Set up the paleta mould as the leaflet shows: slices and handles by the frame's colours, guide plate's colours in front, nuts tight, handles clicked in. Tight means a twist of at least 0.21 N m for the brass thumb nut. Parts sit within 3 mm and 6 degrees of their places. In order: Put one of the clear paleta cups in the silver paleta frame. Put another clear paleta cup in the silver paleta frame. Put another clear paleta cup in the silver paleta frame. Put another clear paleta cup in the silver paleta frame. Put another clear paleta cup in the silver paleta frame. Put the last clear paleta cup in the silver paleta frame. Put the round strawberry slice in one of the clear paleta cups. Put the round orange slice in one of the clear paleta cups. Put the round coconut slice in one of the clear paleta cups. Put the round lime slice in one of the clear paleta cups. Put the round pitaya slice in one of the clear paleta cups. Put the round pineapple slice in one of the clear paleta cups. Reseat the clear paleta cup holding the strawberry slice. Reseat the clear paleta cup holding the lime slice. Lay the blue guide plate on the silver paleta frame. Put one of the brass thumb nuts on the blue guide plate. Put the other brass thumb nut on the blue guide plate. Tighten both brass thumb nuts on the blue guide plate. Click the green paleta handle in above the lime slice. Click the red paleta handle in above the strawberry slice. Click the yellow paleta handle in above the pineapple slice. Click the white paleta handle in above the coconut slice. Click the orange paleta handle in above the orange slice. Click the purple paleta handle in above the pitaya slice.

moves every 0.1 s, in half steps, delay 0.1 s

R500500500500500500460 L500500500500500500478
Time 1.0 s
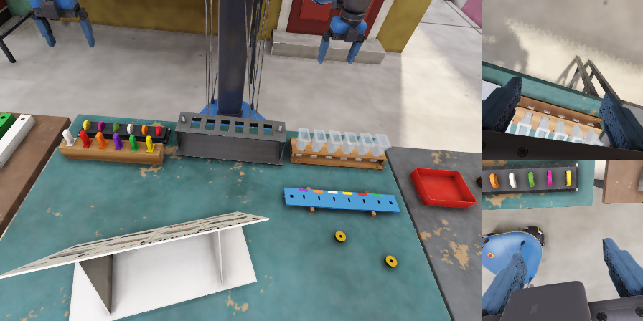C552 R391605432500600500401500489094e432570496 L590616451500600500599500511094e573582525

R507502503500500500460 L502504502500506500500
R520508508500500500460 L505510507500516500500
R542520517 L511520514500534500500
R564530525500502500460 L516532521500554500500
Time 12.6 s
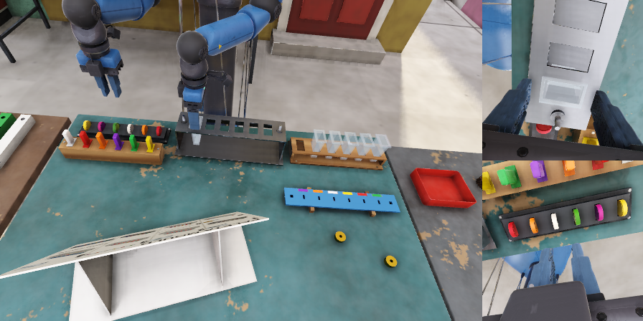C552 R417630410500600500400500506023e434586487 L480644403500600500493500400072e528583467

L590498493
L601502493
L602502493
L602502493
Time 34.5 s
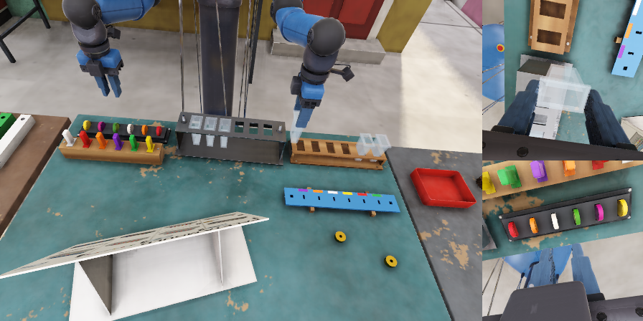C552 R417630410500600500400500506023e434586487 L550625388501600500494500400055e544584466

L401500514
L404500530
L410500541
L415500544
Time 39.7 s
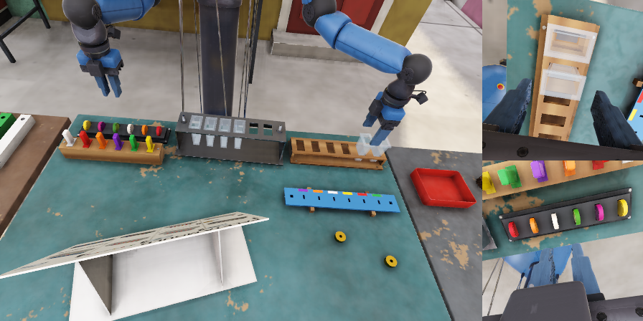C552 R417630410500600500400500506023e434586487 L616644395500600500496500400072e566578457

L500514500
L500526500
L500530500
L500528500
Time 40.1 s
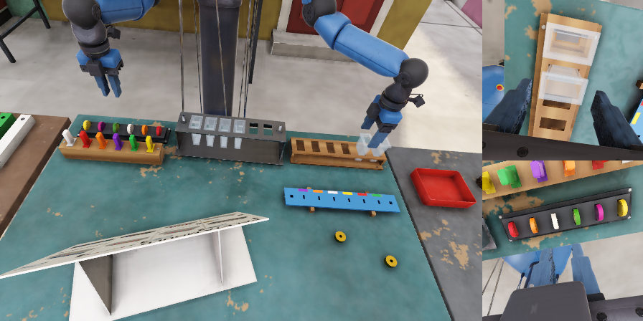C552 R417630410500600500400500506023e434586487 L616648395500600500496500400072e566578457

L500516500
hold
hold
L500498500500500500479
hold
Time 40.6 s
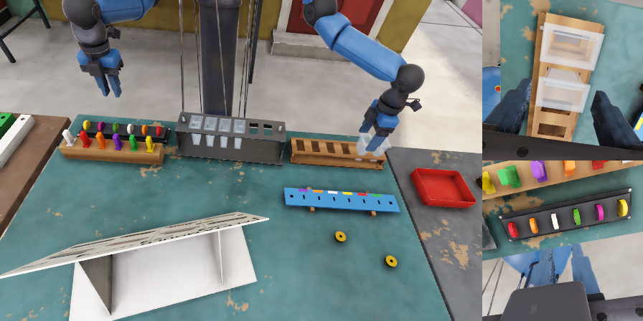C552 R417630410500600500400500506023e434586487 L616651395500600500496500400072e566578456

L500500500
hold
hold
hold
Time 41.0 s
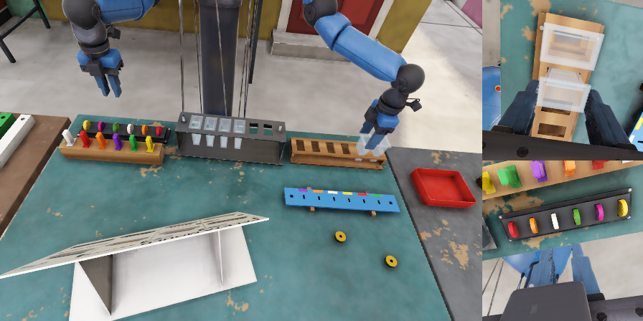C552 R417630410500600500400500506023e434586487 L616651395500600500496500400055e566578456

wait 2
L500486500
L500466500
L498440500
L496418501
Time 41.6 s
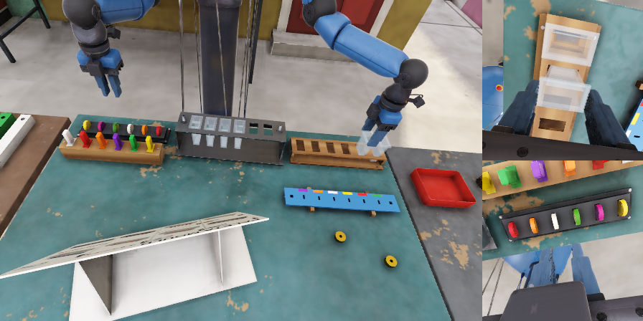C552 R417630410500600500400500506023e434586487 L616645395500600500496500400055e566578457

L484414499
L465424498
L442444496
L423464492
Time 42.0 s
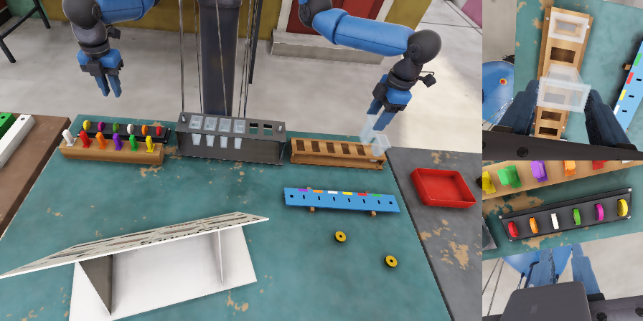C552 R417630410500600500400500506023e434586487 L609627394501600500496500400055e562580458

L409484491
L400496490500502502500
L397500491
L396500489
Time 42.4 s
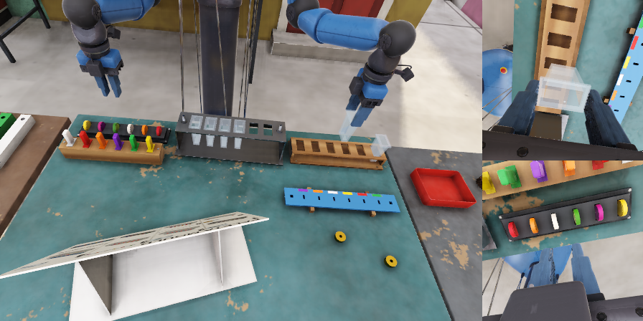C552 R417630410500600500400500506023e434586487 L590625392500600500495500400055e556582461

L396500489
L397500491500502500500
L397500491
L398500488
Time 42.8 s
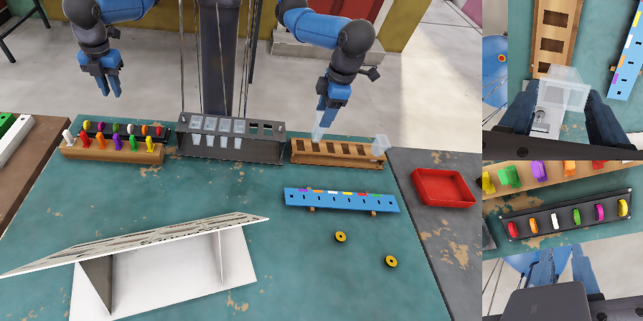C552 R417630410500600500400500506023e434586487 L567625390501600500494500400055e548584465

L399500490
L397500495500502502500
L398500511
L404500528
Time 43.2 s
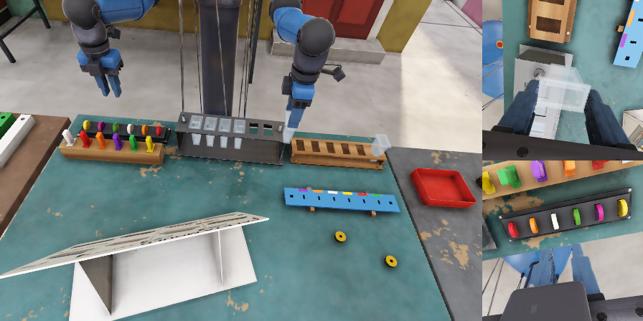C552 R417630410500600500400500506023e434586487 L542625389501600500493500400055e542584467

L414500542
L426500552
L447500542
L468500526
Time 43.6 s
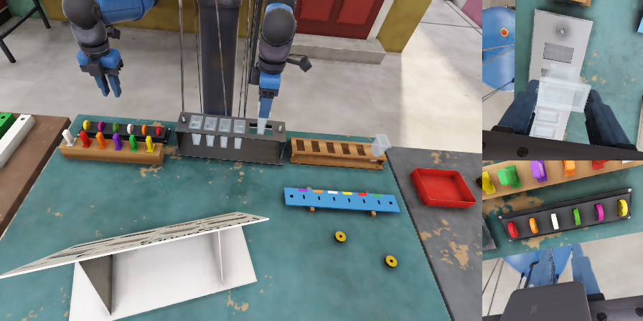C552 R417630410500600500400500506023e434586487 L526625398501600500493500400055e540586473

L486500513
hold
hold
hold
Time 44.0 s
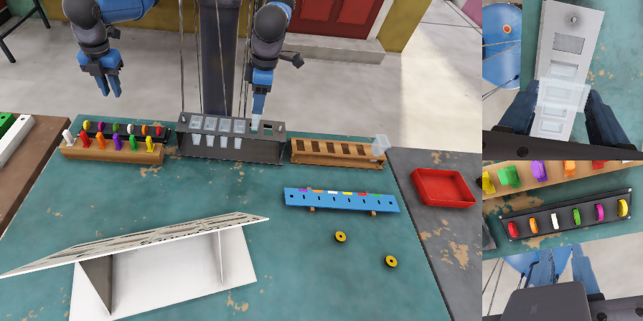C552 R417630410500600500400500506023e434586487 L524625400500600500493500400055e540586475

L500514500
L500532500
L500550500
L500560500
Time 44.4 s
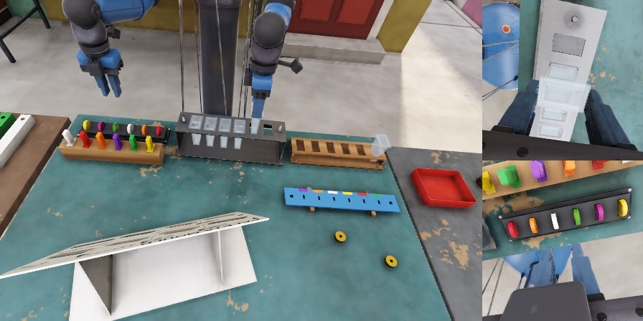C552 R417630410500600500400500506023e434586487 L523630400500600500493500400055e540586476

L500566500498500500500
L500564500
L500550502
L500536500500500500517
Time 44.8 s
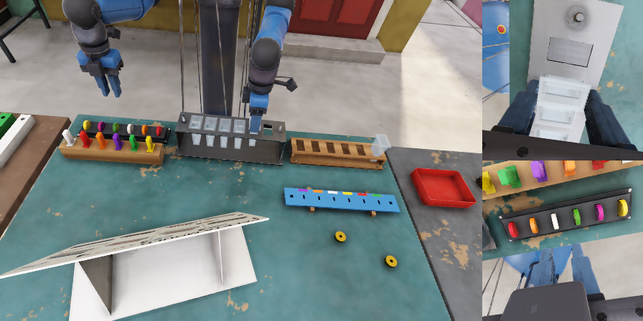C552 R417630410500600500400500506023e434586487 L523644400500600500493500400055e540586478

L502520500
hold
hold
hold
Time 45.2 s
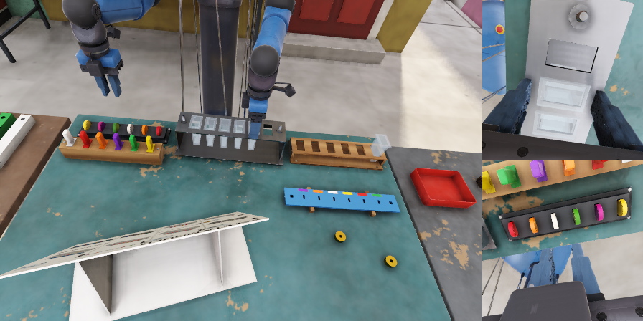C552 R417630411500600500400500506023e434586487 L524648400500600500493500400072e540586478

hold
hold
L502488500
L506476499
L518476499
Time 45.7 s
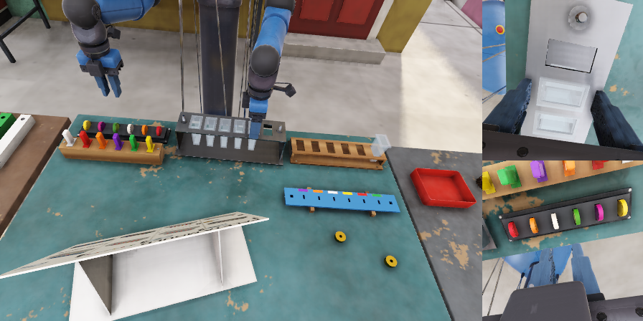C552 R417630410500600500400500506023e434587487 L524647400500600500493500400072e540586478

L536482499
L562490497
L583498497
L593500495
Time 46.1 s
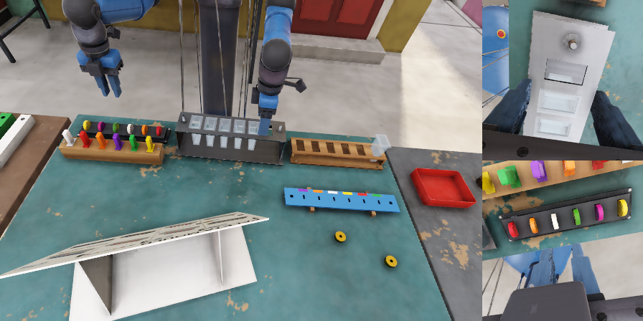C552 R417630410500600500400500506023e434586487 L532643399500600500493500400072e541586479

L599502494
L601502493500498498500
L599500494
L599500494
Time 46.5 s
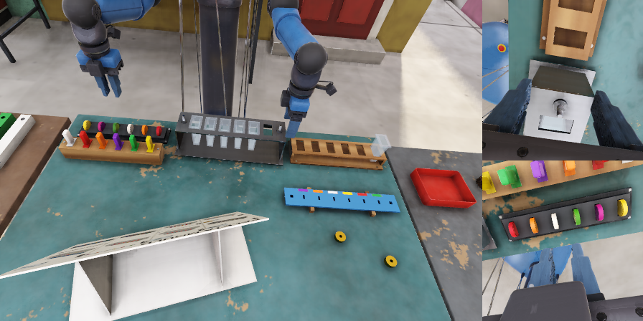C552 R417630410500600500400500506023e434586487 L556643398500600500494500400072e544586476

L599502496
L599502496
L601500493500498500500
L600500492
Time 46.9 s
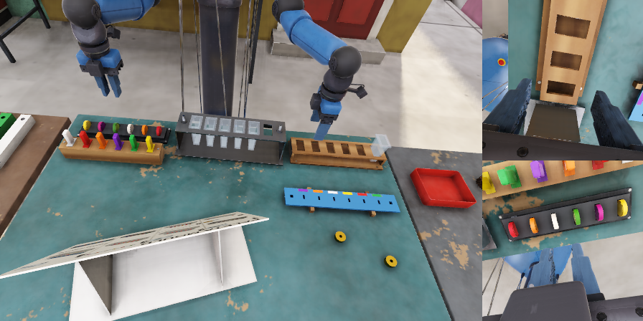C552 R417630410500600500400500506023e434586487 L575643397500600500494500400072e547585472

L601500493
L599500494
L599500494
L599500494
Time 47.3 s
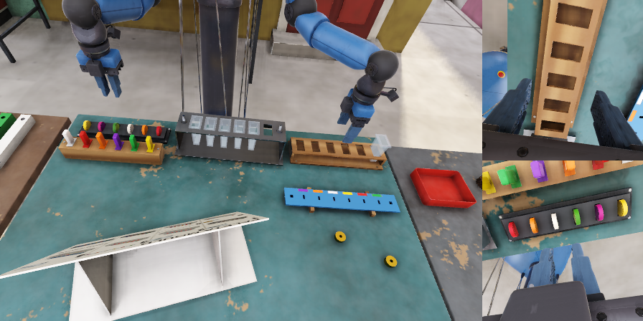C552 R417630410500600500400500506023e434586487 L601644396499600500495500400072e559582462

L599500494
L595500495500498498500
L585500496
L562498497
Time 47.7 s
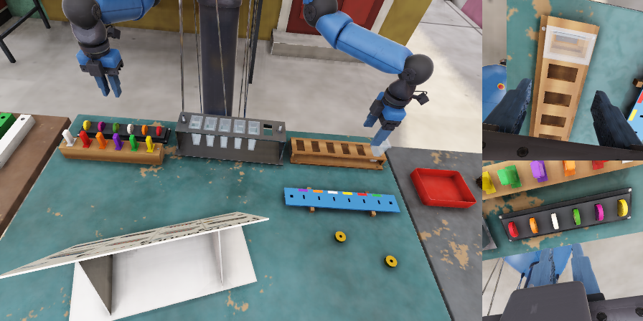C552 R417630410500600500400500506023e434586487 L620644395499600500496500400072e568577455

L538498497
L516498499
hold
hold
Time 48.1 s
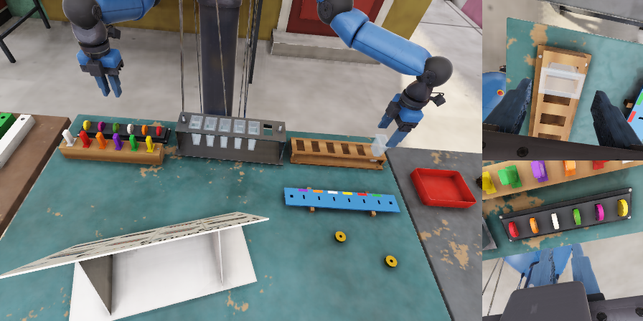C552 R417630410500600500400500506023e434586487 L629644394500600500496500400072e575573452

hold
L500514502
L503526504
L503530504
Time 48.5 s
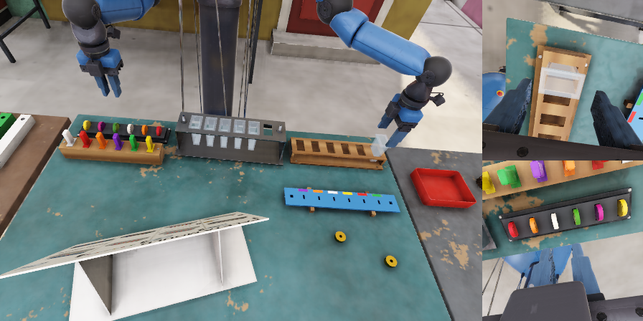C552 R417630410500600500400500506023e434586487 L629646395500600500496500400072e575573452

L502526502
L500516500
hold
hold
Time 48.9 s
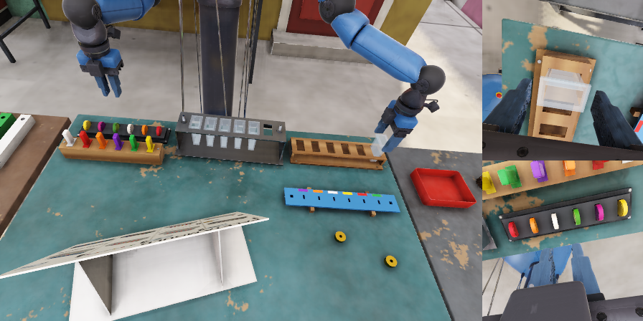C552 R417630410500600500400500506023e434586487 L630651395500600500496500400072e576572451

L500498500500500500479
hold
hold
hold
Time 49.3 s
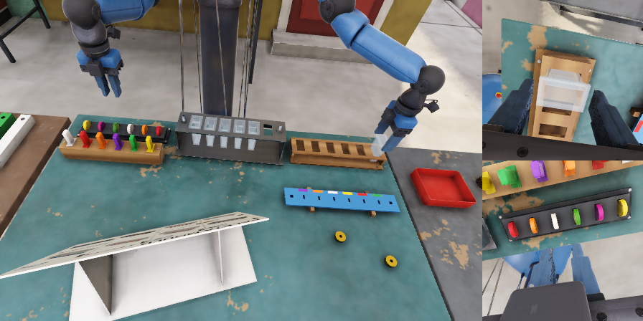C552 R417630410500600500400500506023e434586487 L630651395500600500496500400055e576572451

hold
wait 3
L500486500
L500468500
L500444500
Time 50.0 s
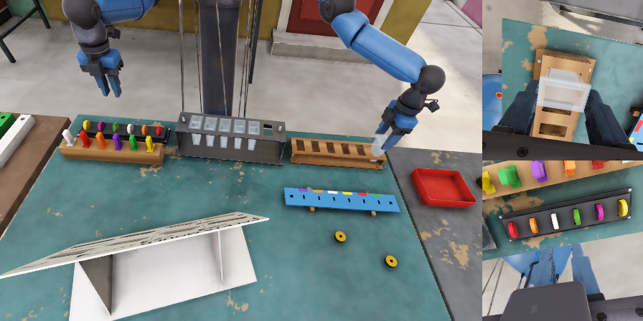C552 R417630410500600500400500506023e434586487 L630649395500600500496500400055e575573451

L496422501
L484416501
L469424500
L448442495
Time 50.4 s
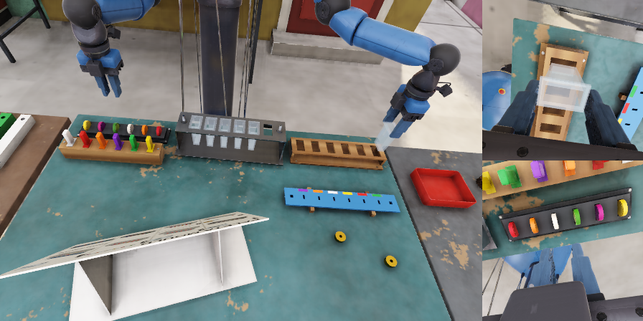C552 R417630410500600500400500506023e434586487 L628632395500600499496499400055e572575454

L429462493
L413480494
L403494492500502502500
L399500492
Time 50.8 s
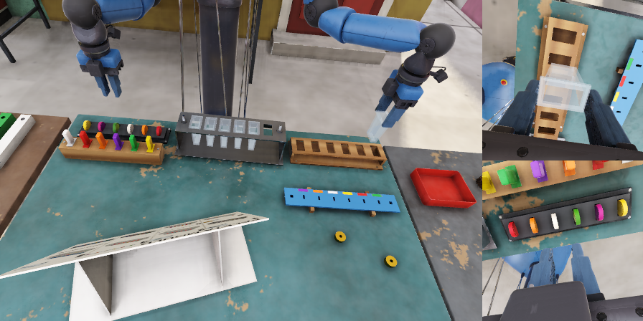C552 R417630410500600500400500506023e434586487 L611625393500600500496500400055e562579457

L399500492
L399500492
L401500492500502500500
L401500492
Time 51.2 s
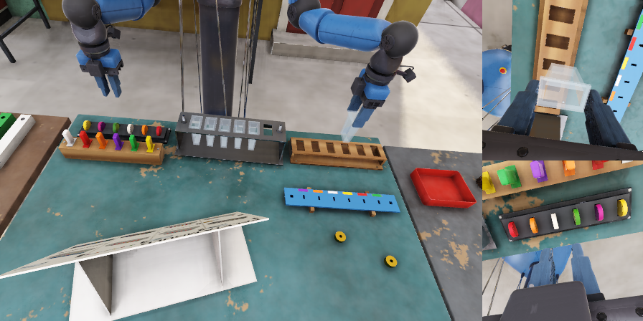C552 R417630410500600500400500506023e434586487 L591625391500600500495500400055e555582461

L401500492
L401500492
L401502492
L400500490500502502500
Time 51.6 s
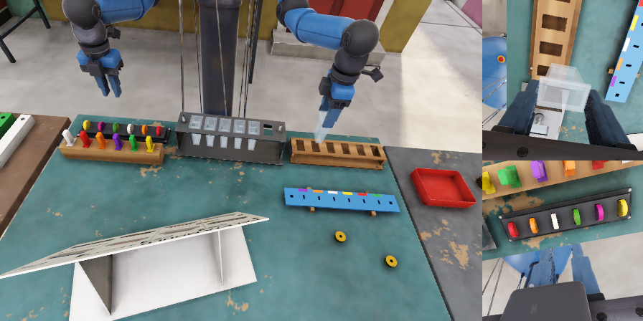C552 R417630410500600500400500506023e434586487 L569625389501600500494500400055e548584465

L403500492
L409500501
L417500515
L431500535
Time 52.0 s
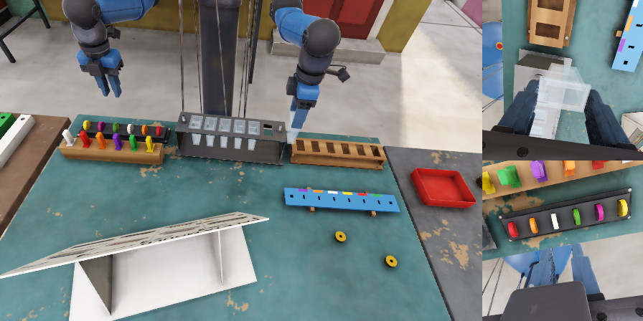C552 R417630410500600500400500506023e434586487 L548625388500600500493500400055e543584466

L448498550
L470498548
L486500533
L493502518
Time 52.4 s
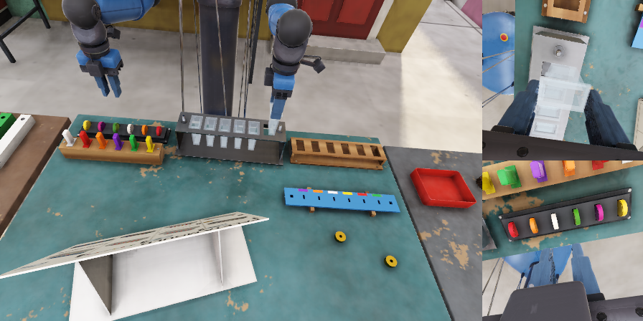C552 R417630410500600500400500506023e434586487 L536625397500600500494500400055e541586474

hold
hold
hold
L500514500
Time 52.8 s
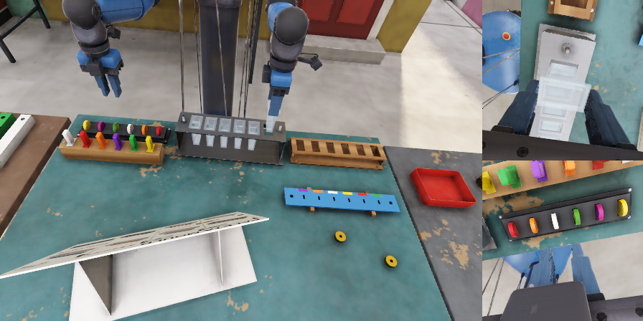C552 R417630410500600500400500506023e434586487 L535625399500600500493500400055e541586476

L500532500
L500548500
L500560500
L500564500
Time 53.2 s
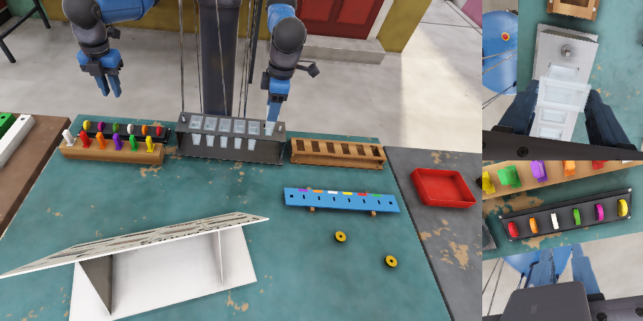C552 R417630411500600500400500506023e434586487 L535632399500600500493500400055e541586477

L500562500
L500552500
L500538500498502500517
L500518500
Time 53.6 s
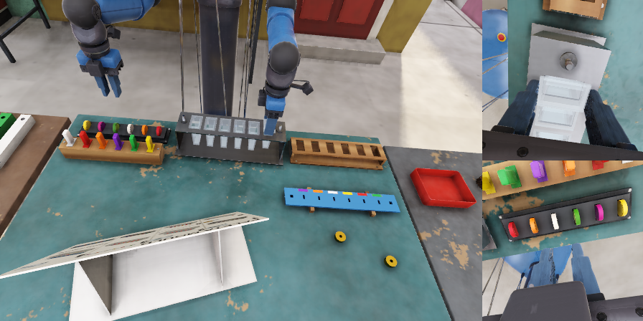C552 R417630410500600500400500506023e434586487 L535645399500600500493500400055e541586478

L500504500500500498500
hold
hold
hold
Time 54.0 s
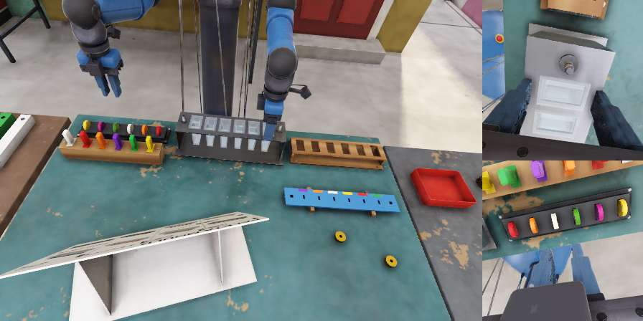C552 R417630410500600500400500506023e434586487 L535648399500600500493500400072e541586478

hold
hold
R510510500 L500484502
R524522500 L502468502
R542540498 L513460504
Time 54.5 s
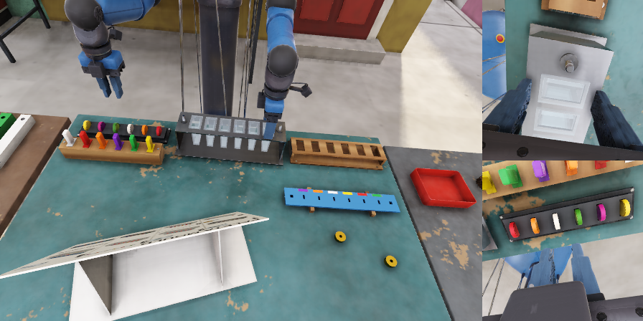C552 R419633410500600500400500506023e434587488 L535644399500600500493500400072e541586479

R558556497500498500500 L528456509
R569566497 L552460519
R573568497 L574468525
R573566497 L587470529
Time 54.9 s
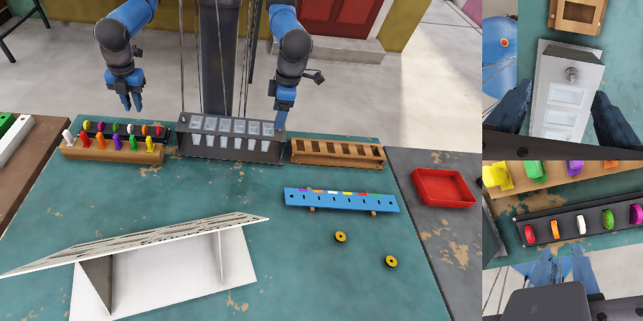C552 R432645410499600500400499505023e434587489 L543636402500600500493500400072e542586481

R567560498 L591470532
R549544499500498498500 L591470532
R530528498 L585470529
R514512497 L563478521
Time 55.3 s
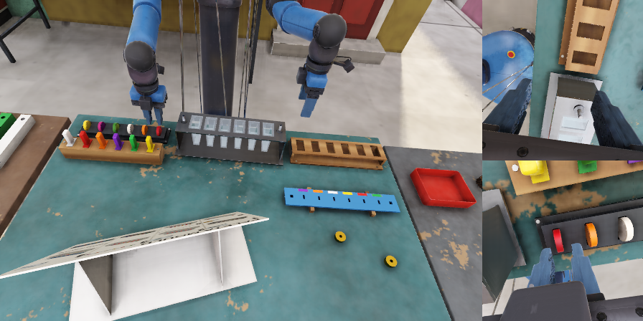C552 R445657409500600500400500504023e435586488 L565629410500600500493500400072e542587485

L541486513
R500500500 L520494507
L506498501
hold
